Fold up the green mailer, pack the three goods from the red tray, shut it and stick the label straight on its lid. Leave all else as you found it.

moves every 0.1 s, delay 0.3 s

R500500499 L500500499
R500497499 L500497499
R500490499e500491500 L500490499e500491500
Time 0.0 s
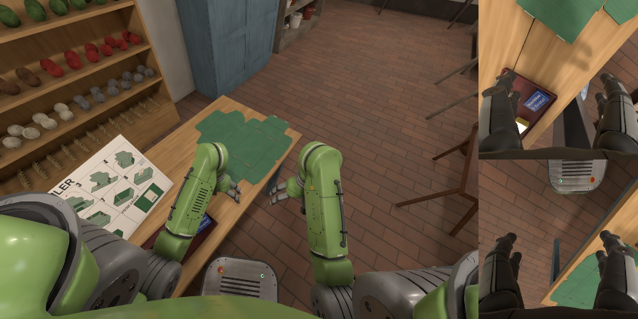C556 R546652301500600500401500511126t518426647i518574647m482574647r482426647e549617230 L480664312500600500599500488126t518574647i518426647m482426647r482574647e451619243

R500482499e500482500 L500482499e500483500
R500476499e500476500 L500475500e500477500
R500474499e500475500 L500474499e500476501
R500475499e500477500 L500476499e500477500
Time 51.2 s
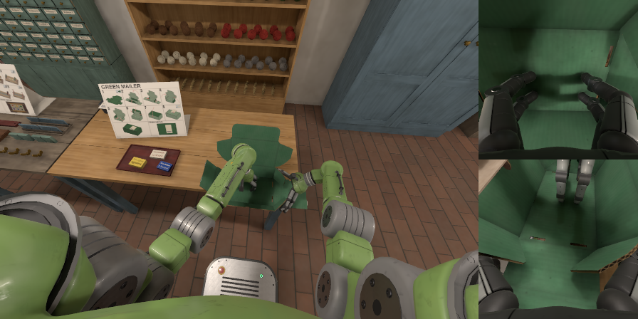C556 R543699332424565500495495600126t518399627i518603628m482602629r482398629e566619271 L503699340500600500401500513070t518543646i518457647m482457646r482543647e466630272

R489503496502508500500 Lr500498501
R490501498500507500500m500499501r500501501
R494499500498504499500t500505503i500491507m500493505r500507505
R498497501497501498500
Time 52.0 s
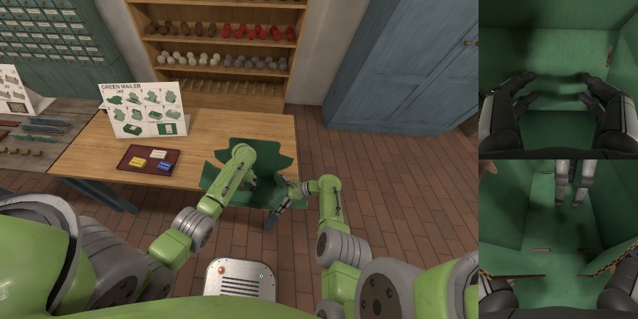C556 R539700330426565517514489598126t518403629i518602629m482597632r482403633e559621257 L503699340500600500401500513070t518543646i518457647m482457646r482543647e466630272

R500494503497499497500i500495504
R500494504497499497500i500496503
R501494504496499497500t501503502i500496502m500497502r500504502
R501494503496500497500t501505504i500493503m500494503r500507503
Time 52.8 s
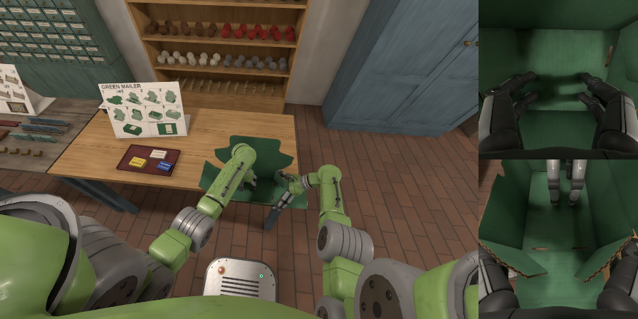C556 R541696332431572510512498599126t518408633i518593635m482589638r482411638e560618260 L503699340500600500401500513070t518543646i518457647m482457646r482543646e466630272

Rt500516509i500481510m500484507r500516507 L494445498500500496500t500488500i500512500m500512500r500488500e495488498
Rt500516508i500480510m500483507r500517507 L490443497499500494500t500488500i500512500m500512500r500488500
Rt500516507i500478509m500483506r500517506 L485443497498499492500t500489500i500512500m500512500r500488500
Rt500514506i500480508 L479446497498499489500t500495499i500509498m500508498r500491498
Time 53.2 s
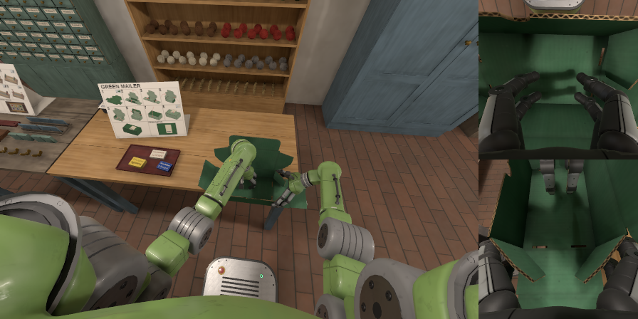C556 R541695332432573508512500599126t518416639i518585638m482575643r482424643e560617260 L502690338501600500401501513053t518534646i518465647m482465646r482535647e466628270

Rt500509504i500486506m500500501r500499501 L470453496497500484500t500499500i500501500m500501500r500499500
Rt500506503i500490505m500510498r500490498 L461461496496500479500t500499500i500502500m500502500r500498500
Rt500505502i500492504m500512497r500488497 L452471497496500475500t500489496i500515495m500515495r500485495
Rt499504502i500493504 L446482499496501473500t500499500i500502500m500502500r500499500
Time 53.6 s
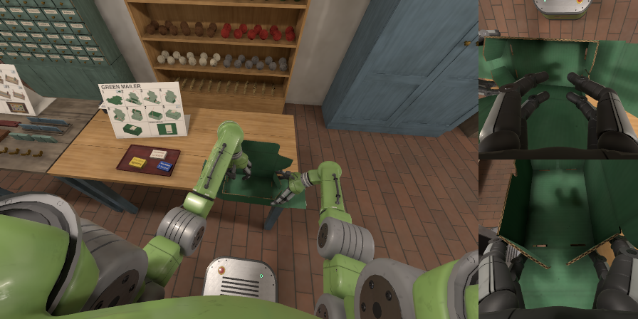C556 R541694333432573508512500599126t519421643i518581642m482560650r482440650e560617261 L497667338514599499402514512026t518521646i518478646m482479646r482521646e461621268

Ri500492504m500506498r500494498 L442494502496500473500t500495499i500508498m500507498r500492498
Ri500493503m500504498r500496498 L443504504497500473500t500505503i500494503m500493503r500507503
Rt500504501i500494503m500504498r500496498 L446515505497500475500m500495502
Rm500503499 L451527505497500478500t500504501
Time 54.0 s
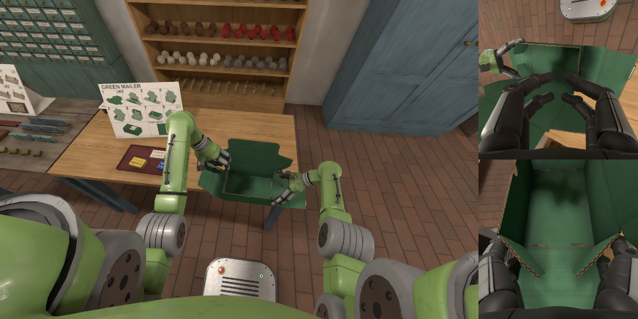C556 R541694333432573508512500599126t519420643i518582642m482569648r482431648e560617261 L482654337543590495410543511013t518515644i518486644m482486644r482513644e450616266

Rt500503501i500495503m500503499r500497499 L458538504498500481500
L468536502499500486500i500499500
L484520500499500494500
L497506499
